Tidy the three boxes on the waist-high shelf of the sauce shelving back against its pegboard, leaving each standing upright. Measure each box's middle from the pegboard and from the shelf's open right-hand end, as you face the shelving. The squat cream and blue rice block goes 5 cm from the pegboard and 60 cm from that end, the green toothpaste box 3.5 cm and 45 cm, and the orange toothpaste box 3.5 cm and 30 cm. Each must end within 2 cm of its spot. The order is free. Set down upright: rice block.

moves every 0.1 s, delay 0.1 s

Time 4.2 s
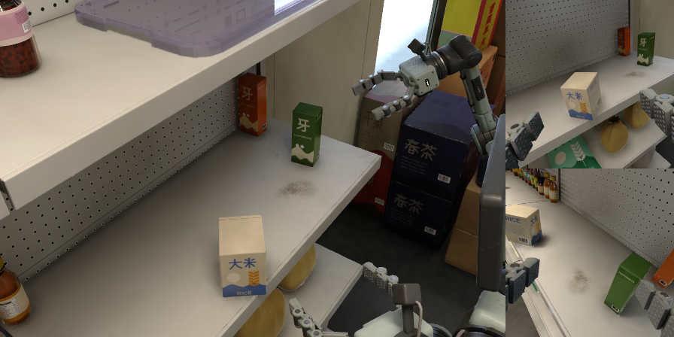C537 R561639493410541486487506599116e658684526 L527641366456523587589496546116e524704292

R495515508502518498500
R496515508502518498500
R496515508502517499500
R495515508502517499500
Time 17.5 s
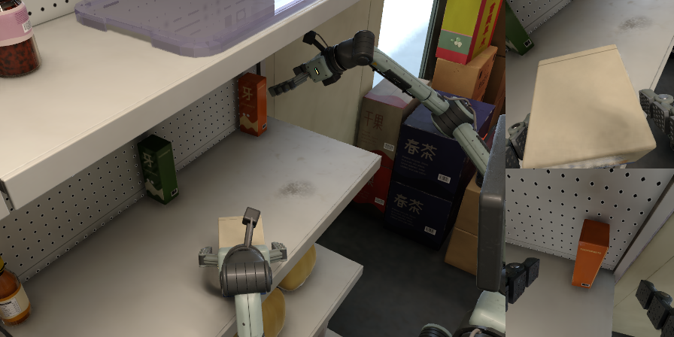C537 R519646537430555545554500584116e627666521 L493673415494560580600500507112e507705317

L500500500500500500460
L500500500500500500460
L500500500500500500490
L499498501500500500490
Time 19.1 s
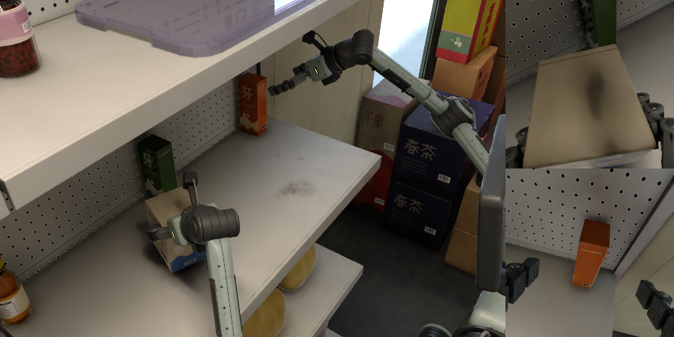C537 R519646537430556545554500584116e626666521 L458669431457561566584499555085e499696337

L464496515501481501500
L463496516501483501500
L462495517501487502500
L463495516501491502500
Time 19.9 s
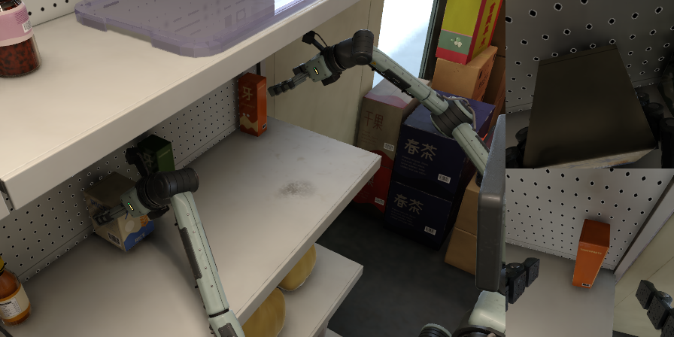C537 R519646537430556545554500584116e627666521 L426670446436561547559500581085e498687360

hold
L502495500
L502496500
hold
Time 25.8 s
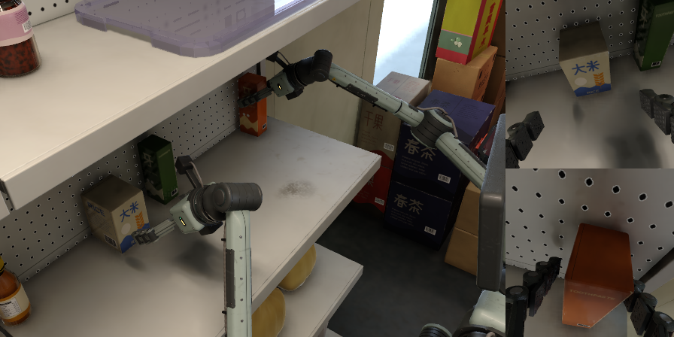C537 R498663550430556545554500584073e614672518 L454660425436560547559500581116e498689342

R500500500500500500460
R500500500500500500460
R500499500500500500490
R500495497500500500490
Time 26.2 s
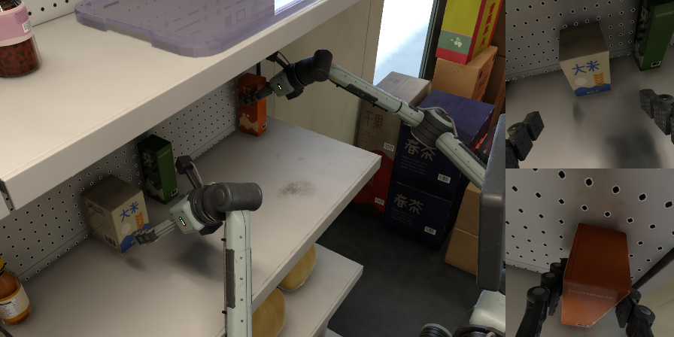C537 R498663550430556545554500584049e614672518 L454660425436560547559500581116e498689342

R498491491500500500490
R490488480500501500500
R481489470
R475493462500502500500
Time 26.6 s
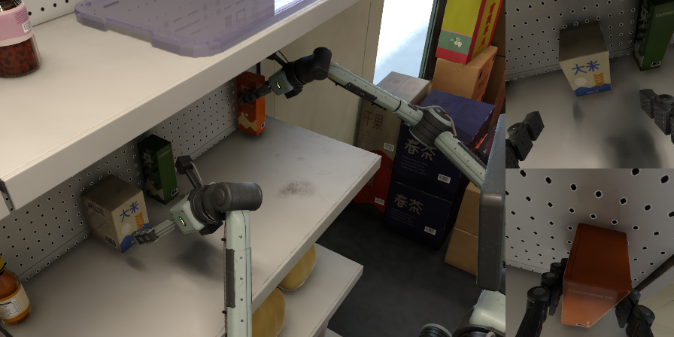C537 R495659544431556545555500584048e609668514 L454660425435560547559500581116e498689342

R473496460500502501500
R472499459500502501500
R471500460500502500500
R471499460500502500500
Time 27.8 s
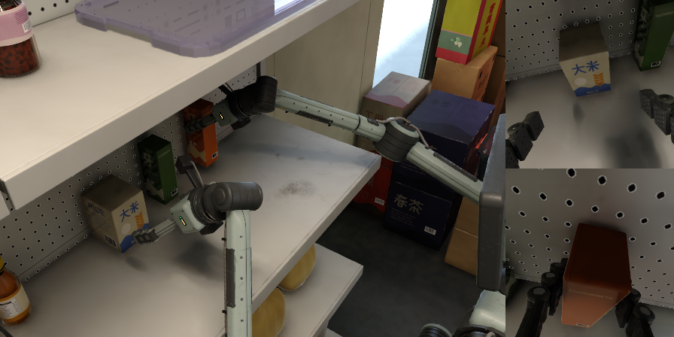C537 R466658510433556549559499581048e582661489 L454660425436560547559500581116e498689342

hold
R500500500
R500505500
R500510500
R500511500
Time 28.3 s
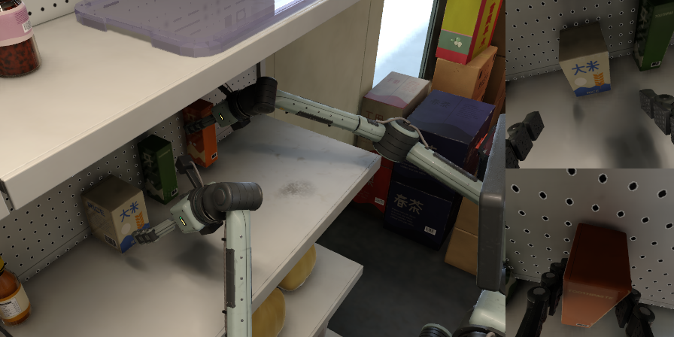C537 R465660510433556549559499581048e583663490 L454660425436560547559500581116e498689342

R501508500
hold
R500501500
hold
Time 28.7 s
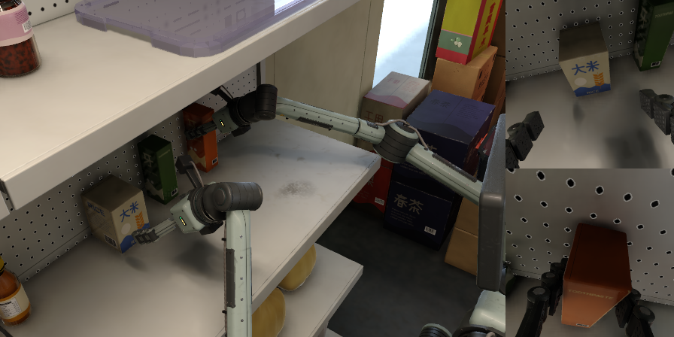C537 R466663510433556549559500581048e583664492 L454660425436560547559500581116e498689342

hold
R499501500500500500540
R500501500500500500540
R500501500500500500540
R500501500499500500540
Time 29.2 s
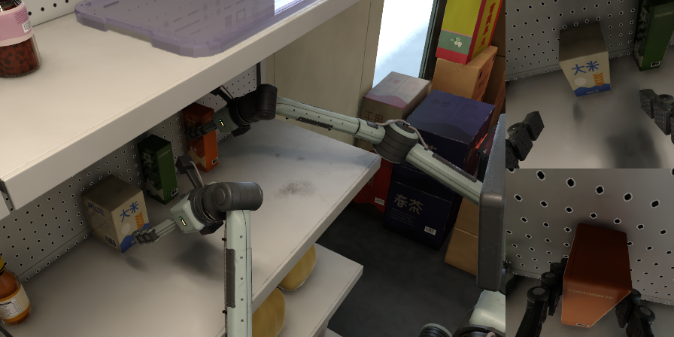C537 R466663510433556549559500581052e583664492 L454660425436560547559500581116e498689342

R500500500500500500540
R500499500500500500540 L500500500
R499500500500500500535
hold
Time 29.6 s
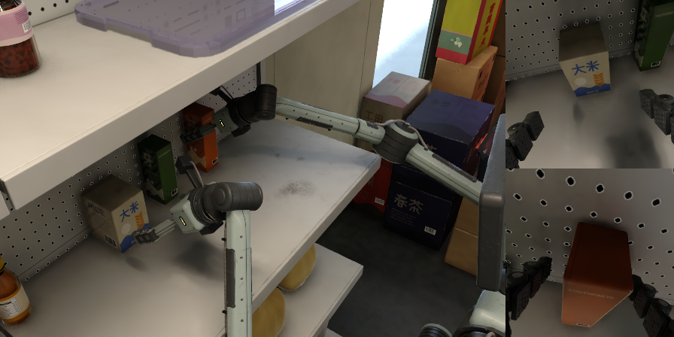C537 R465663510433556549559500581108e583664491 L454660425436560547559500581116e498689342

R500500500
hold
R504498498
R510495493
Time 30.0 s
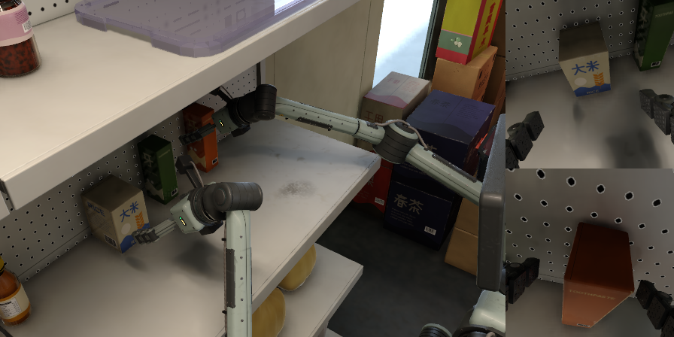C537 R466663509433556549559500581116e583664492 L454660425436560547559500581116e498689342

R520491486
R530486479
R537483474
R539482472
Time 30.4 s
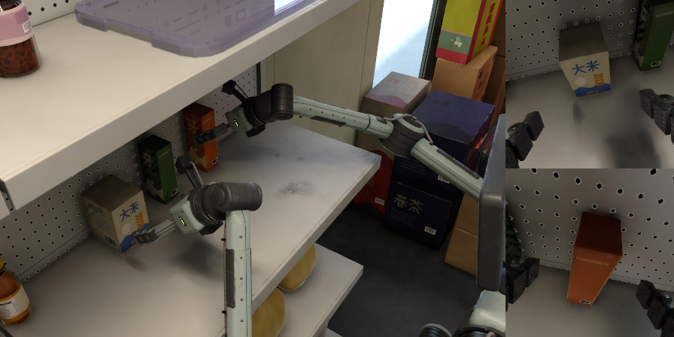C537 R478657500433555549559500581116e590662498 L454660425436560547559500581116e498689342

R538483473
R535485475
R528487480
R519492486
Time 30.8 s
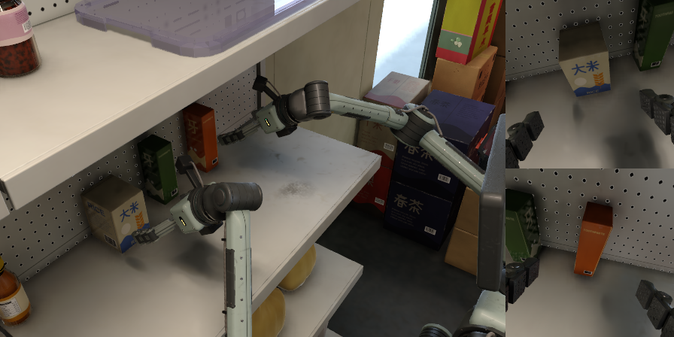C537 R492651490433555549559500581116e595659502 L454660425436560547559500581116e498689342

R510496493
R504498497
hold
hold
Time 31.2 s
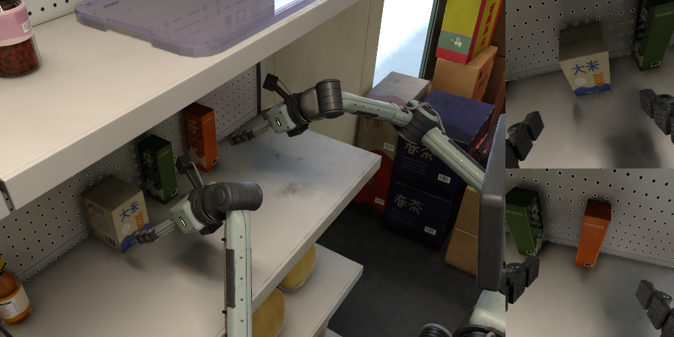C537 R496649487433556549559500581116e596657502 L454660425436560547559500581116e498689342

hold
hold
hold
hold
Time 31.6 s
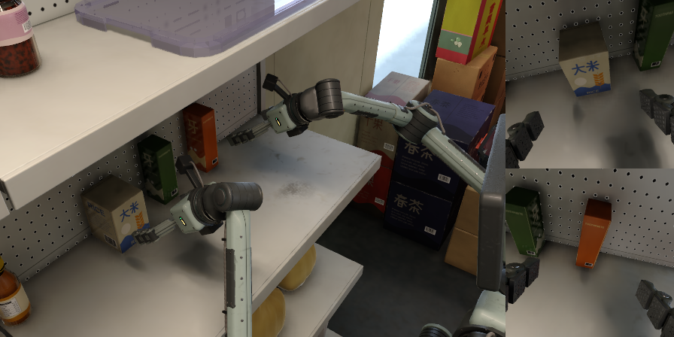C537 R496649487433556549559500581116e596657502 L454660425436560547559500581116e498689342

hold
hold
hold
hold
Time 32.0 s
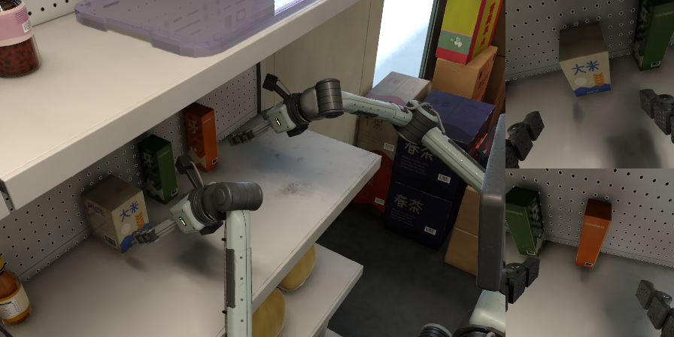C537 R496649487433556549559500581116e596657502 L454660425436560547559500581116e498689342

done
